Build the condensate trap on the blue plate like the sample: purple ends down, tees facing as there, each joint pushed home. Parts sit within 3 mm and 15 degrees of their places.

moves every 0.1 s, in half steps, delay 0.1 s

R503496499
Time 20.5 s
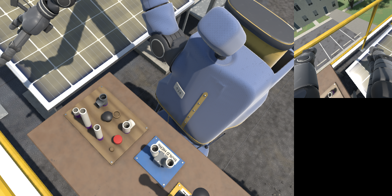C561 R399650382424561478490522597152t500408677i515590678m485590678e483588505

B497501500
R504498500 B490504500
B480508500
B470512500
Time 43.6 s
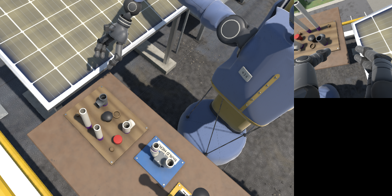C561 R471706412456574450445522581072t500452676i515547678m485547678e529678552

R504504481498498499500e502500501
R504506481498498499500
R504504481499496497500
R505502480499496497500e500498500
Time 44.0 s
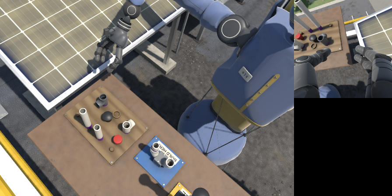C561 R471708408458574448444523579072t500452676i515547678m485547678e527682550

R503504479498498499500
R506502478498498499500
R506504478500496500500
R504502477500496500500
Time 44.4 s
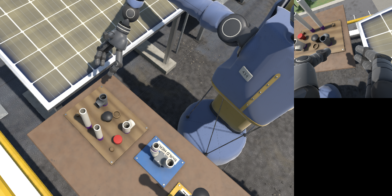C561 R472710404460574446442525578072t500452676i515547678m485547678e523686547

R504500477500496500500
R507500476500496500500
R507500476500496500500e500476504
R506500478500496500500
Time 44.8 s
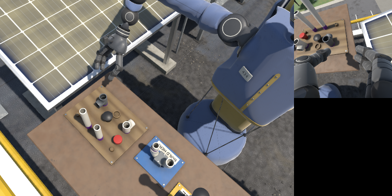C561 R472711399462574445440525576072t500452676i515547678m485547678e518693541

R507496476500496500500
R507498476502496501500
R506500478502496501500
R507498476500496500500
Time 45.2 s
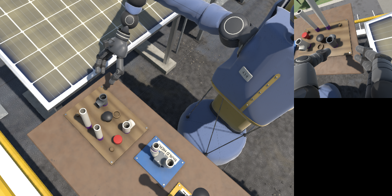C561 R473712394464575444437525574073t500452676i515547678m485547678e515692538

R508496479501496503500e502464508
R508494479501496503500
R509490477501496503500
R507492476502494501500
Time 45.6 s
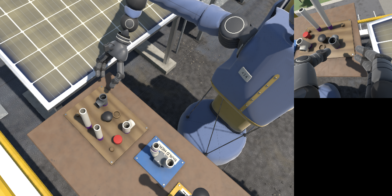C561 R474712390464575444435524572073t500452676i515547678m485547678e513691535

R506496478503494502500
R507496481
R506494482502498501500
R506494482503496502500
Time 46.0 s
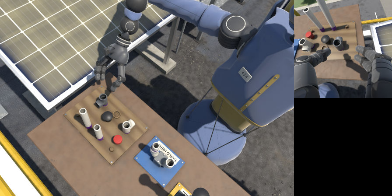C561 R475711385465575444432522570073t500452676i515547678m485547678e509691530

R506494482502496504500
R506494485502496504500e507450516
R505492487
R505492487502498504500
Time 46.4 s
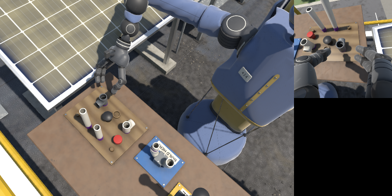C561 R475711382466576444430519569073t500452676i515547678m485547678e507689526

R505496487503496502500
R504494486503496502500
R503490488502498504500
R504490489502498504500
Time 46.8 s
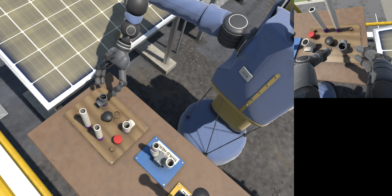C561 R476710379466576445428516568073t500452676i515547678m485547678e505685524

R505492491503498502500
R505492491503498502500
R503492490502498504500
R502492492502498504500
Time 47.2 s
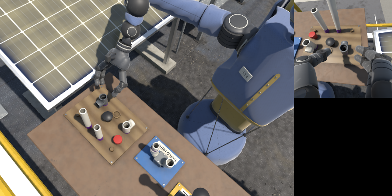C561 R476709377465577446427514567073t500452676i515547678m485547678e503685520

R503492495502500504500
R503490495503500502500
R502490492503498502500
R502492492502498504500
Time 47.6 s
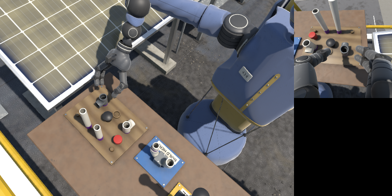C561 R476707376464577447426510566073t500452676i515547678m485547678e500684516

R502494497502500504500
R501492498502500504500
R502490497503498502500
R502492497503498502500e519436527
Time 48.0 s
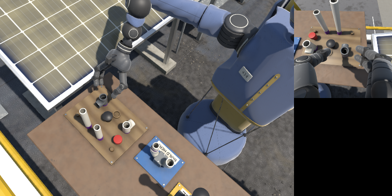C561 R476706375462577448425508566073t500452676i515547678m485547678e500682515

R502492497502500504500e548354556
R503490499502500504500
R501488503e542386543
R497490505502500504500
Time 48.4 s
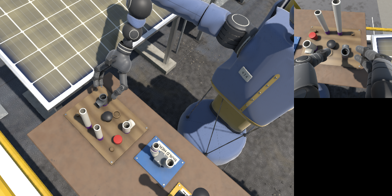C561 R476706373462577449424505565073t500452676i515547678m485547678e501673517

R496490507
R496490507502502504500
R500490504e514466511
R503492499502500501500e507484504
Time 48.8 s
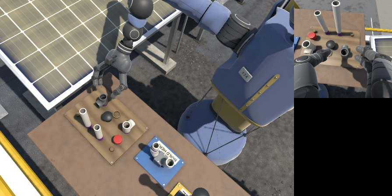C561 R475705374460577451425503566073t500452676i515547678m485547678e505661520

R501494498e503496502
R500496500502500501500e502500504
R502494501e502500504
R503494499501500503500e502500504
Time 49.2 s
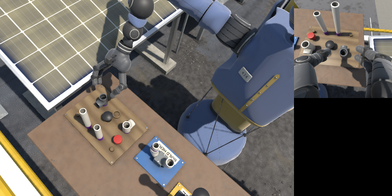C561 R474704374460578452425502566073t500452676i515547678m485547678e506657520

R503494499
R503496499502500501500
hold
R503496499
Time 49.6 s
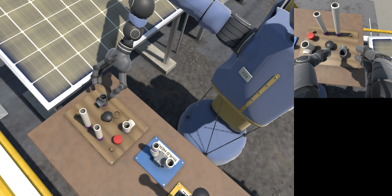C561 R474703374459578452425501566073t500452676i515547678m485547678e506657520

hold
hold
hold
R500532496t500508500i500492500m500492500
R495566492t500512500i500488500m500488500
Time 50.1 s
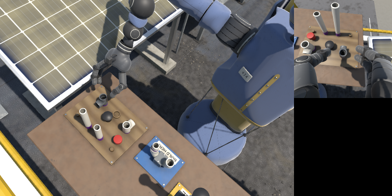C561 R474704374459578452425500566072t500452676i515547678m485547678e506656519

R493572491501498503500t500512500i500488500m500488500e499528509
R494558490t500512500i500488500m500488500
R496540491t500511500i500488500m500488500
R497528494t500511500i500488500m500489500
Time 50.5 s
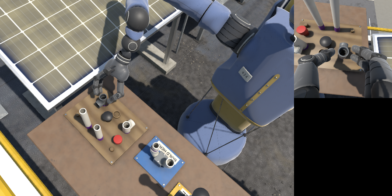C561 R472719372459578453424499565044t500467676i515533678m485533678e504661519

R499512497t500511500i500488500m500489500
R503502499t500511500i500488500m500489500
Rt500505498i500497499m500497499
Rt500518492i500487494m500487495
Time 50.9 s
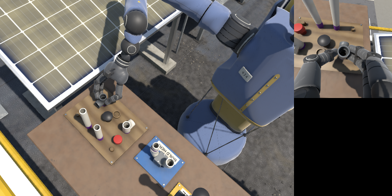C561 R472722372458577452424499565027t500475678i515524679m485524679e504663519

Rt500531484i500477489m500477490
Rt500533483i500474489m500474489
Rt500534483i500473489m500472489
hold
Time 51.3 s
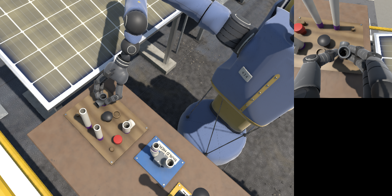C561 R472722372459578452424499565024t500477675i515523677m485524678e504663519

R503494499
R503484499
R504470498500502500500
R508454495500506500500
